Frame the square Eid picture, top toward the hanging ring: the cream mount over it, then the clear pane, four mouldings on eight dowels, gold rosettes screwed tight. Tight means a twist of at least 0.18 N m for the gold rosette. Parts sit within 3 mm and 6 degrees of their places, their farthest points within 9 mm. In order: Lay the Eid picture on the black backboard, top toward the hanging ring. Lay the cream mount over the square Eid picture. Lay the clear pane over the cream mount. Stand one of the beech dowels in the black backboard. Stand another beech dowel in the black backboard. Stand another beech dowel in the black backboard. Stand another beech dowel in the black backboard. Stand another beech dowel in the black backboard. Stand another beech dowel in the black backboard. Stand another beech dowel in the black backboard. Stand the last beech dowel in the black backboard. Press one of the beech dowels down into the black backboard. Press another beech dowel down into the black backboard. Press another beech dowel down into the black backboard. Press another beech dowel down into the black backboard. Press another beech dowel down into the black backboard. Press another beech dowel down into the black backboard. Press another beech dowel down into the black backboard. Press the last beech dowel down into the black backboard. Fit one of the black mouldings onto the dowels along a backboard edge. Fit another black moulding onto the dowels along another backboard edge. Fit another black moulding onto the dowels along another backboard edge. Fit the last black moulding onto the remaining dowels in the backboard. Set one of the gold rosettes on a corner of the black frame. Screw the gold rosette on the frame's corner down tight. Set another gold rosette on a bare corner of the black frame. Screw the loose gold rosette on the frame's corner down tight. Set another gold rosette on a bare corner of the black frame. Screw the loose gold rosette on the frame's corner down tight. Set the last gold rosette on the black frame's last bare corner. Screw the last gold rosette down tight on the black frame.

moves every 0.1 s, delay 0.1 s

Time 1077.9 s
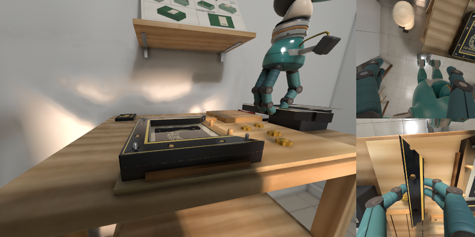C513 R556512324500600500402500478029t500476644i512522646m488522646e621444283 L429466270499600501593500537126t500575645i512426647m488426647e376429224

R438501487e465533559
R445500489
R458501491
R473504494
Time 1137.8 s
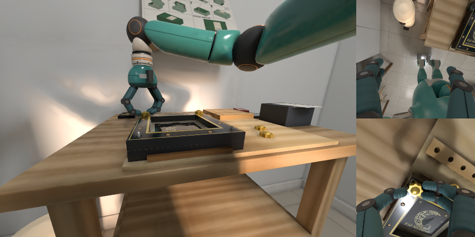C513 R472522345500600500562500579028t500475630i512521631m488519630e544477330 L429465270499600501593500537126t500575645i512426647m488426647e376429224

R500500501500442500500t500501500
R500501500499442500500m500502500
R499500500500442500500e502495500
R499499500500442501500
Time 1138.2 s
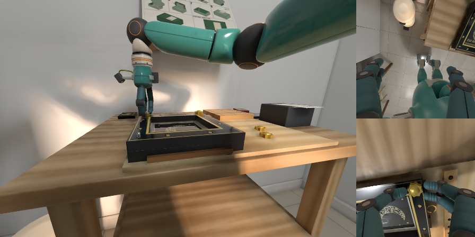C513 R472522345501600500479500598030t500476629i512523631m488522630e544476330 L429466270499600501593500537126t500575645i512426647m488426647e376429224

R499499500500442501500
R500500500500442500500
R500500500500442500500
R500500500500442500500e498495501
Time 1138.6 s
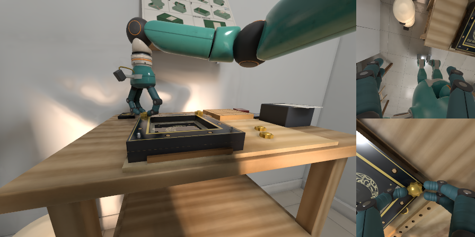C513 R472522345500600500412500547030t500476630i512523631m488522631e544475330 L429466270499600501593500537126t500575645i512426647m488426647e376429224

R499500500500442500500
R500500500500442500500
R500500499500442500500
R500500499500442500500e500496500
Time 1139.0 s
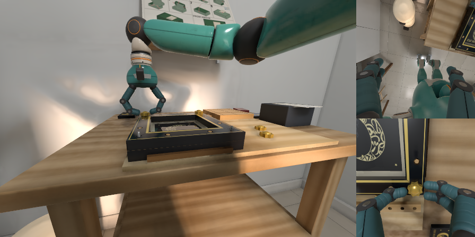C513 R472521345501600500407501463030t500476630i512523631m488522631e544473330 L429465270500600501593500537126t500575645i512426647m488426647e376429224

R500500500500442500500
R500500500500442500500
R500501499500442500500
R500500499500442500500
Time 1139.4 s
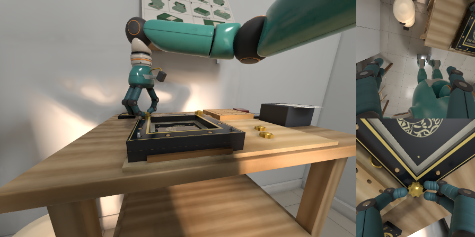C513 R472522345501600500469501405030t500476630i512523631m488522631e544473330 L429466270499600501593500537126t500575645i512426647m488426647e376429224

R500500500500442500500e502497500
R500499500499442500500
R501499500500442500500
R501500500500442500500
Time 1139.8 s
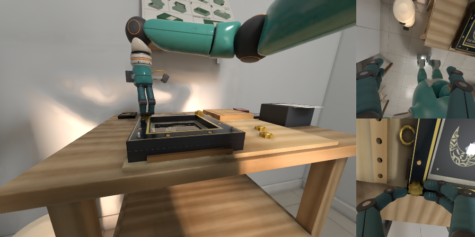C513 R472522345501600500553500415030t500476630i512523631m488522631e544472330 L429466270499600501593500537126t500575645i512426647m488426647e376429224

R501501500500446500500e503498500
R500501500500466500500
R500500500500488500500
hold
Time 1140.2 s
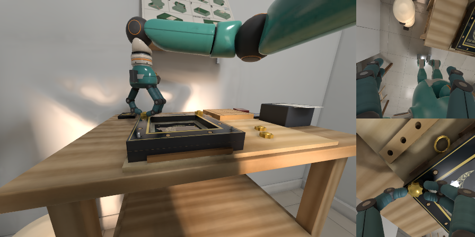C513 R472522345501600501593500462030t500476630i512523631m488522631e545472330 L429466270499600501593500537126t500575645i512426647m488426647e376429224

hold
R500500500500502500500t500505500i500496500m500496500
R500500500500505500500i500495500m500495500
R500500500500506500500t500505500i500495500m500495500
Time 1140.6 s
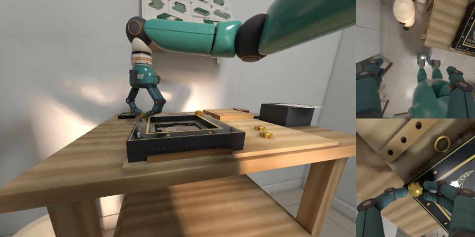C513 R472522345501600500592500461026t500478630i512521631m488521631e545472330 L429466270499600501593500537126t500575645i512426647m488426647e376429224

R500500500500506500500t500499500i500495500m500495500
R500500500500506500500i500495500m500495500
R500500500500509500500i500500499m500495500
R500500500500527500500t500502499i500498499m500499500
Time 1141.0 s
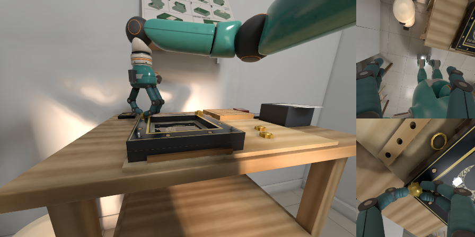C513 R472522345501600500588500452021t500478630i512516631m488516631e544472330 L429466270499600501593500537126t500575645i512426647m488426647e376429224

R499500500500546500500t500508496i500495497m500496497
R499500500500555500500t500510495i500493497m500494496e499499500
R499500500500557500500i500493497
R499500500500557500500t500510496i500491497m500492496
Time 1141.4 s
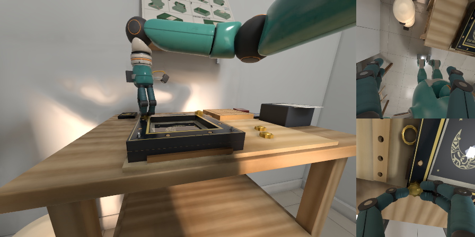C513 R472522345500600500538500408019t500480629i512516630m488515631e544472330 L429466270499600501593500537126t500575645i512426647m488426647e376429224

R499500500500557500500t500511495i500490496m500491495
R499500501500558500500t500512494i500489495m500490494e499500500
R499500501500558500500t500513493m500489494
R500500501500557500500
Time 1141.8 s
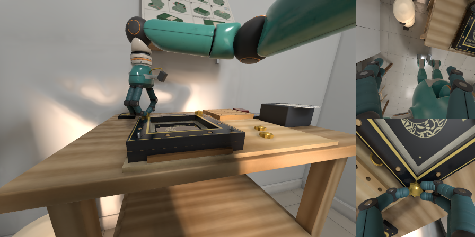C513 R472522345501600500454500411019t500480629i512516631m488515631e544473330 L429466270499600501593500537126t500575645i512426647m488426647e376429224

R500500501500557500500i500488495
R500500501500557500500e500500500
R500500501500557500500
R500500501500557500500
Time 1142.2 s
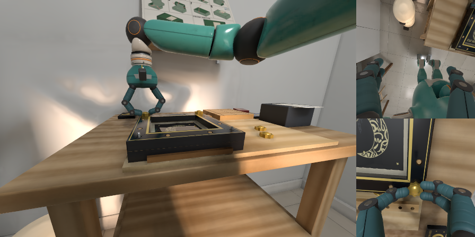C513 R472522345500600500403500476019t500480629i512516631m488515631e544473330 L429466270499600501593500537126t500575645i512426647m488426647e376429224

R500500501500557500500
R500500501500558500500
R501500501500558499500e500500500
R501500500500557499500
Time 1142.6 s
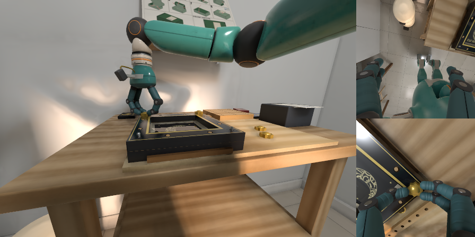C513 R472522345500600500419500558019t500480630i512516631m488515631e544475330 L429466270499600501593500537126t500575645i512426647m488426647e376429224

R501500500500557500500
R501500500500557500500
R501500500500557500500e501502500
R500500500500557500500
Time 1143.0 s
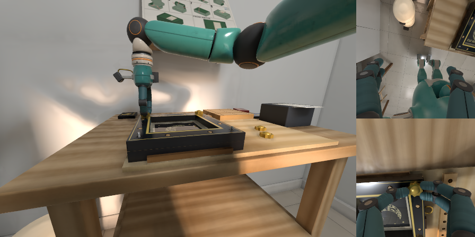C513 R472522345500600500491500600019t500480630i512516631m488515631e544476330 L429465270500600501593500537126t500575645i512426647m488426647e376429224

R500500500500557499500
R500500500500557499500e499500500
R500500500500557500500
R500500500500558500500
